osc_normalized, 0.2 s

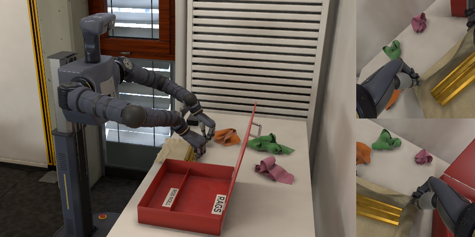R 546 48 865, -1 23 -97, 100 6 0, 0, tips 15 41 125, 22 50 126, 4 49 126, -12 47 122, -28 49 109. L 526 257 842, 1 -7 -100, -100 7 -1, 0, tips 14 -40 126, 21 -52 126, 3 -49 126, -13 -47 122, -28 -48 109. Base. Camera 1031 -1624 1747, -31 87 -38, 94 33 0

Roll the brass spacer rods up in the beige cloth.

[-0.016, 0.001, 0.001, -0.064, -0.002, 0.012, 1.00, 0.000, 0.000, 0.000, 0.000, 0.000, 0.000, 0.000, 0.000, 0.000, 0.000, 0.000, 0.000, 0.000, 0.000, 0.000, -0.034, 0.004, 0.049, -0.034, 0.006, -0.012, 1.00, 0.000, 0.000, 0.000, 0.000, 0.000, 0.000, 0.000, 0.000, 0.000, 0.000, 0.000, 0.000, 0.000, 0.000, 0.000, 0.000, 0.000, 0.000]
